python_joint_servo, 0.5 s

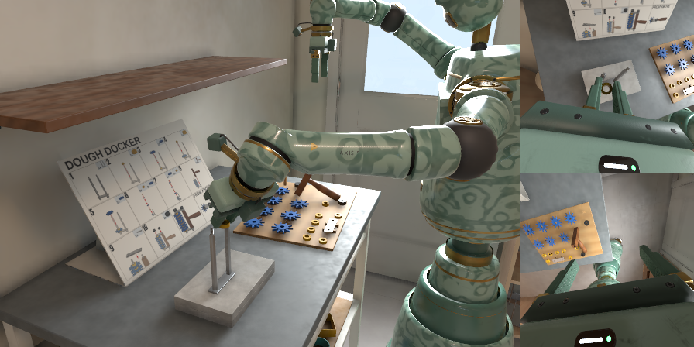R joints 134 23 -107 81 -95 116 -165, 495 -120 361, 0 0 -100, 0 -100 0, 110. L joints 94 86 -86 66 145 -79 145, 490 606 203, 55 -33 -77, -51 -86 1, 20. Torso joints 340. Base. Camera 179 1216 552, 34 -87 -36, -93 -36 -1
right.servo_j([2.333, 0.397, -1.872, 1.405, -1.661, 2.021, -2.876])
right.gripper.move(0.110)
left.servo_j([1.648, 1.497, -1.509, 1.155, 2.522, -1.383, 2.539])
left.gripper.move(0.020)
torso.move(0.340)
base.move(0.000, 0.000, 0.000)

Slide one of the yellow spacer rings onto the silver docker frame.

left.servo_j([1.641, 1.458, -1.507, 1.118, 2.519, -1.376, 2.535])
left.gripper.move(0.010)
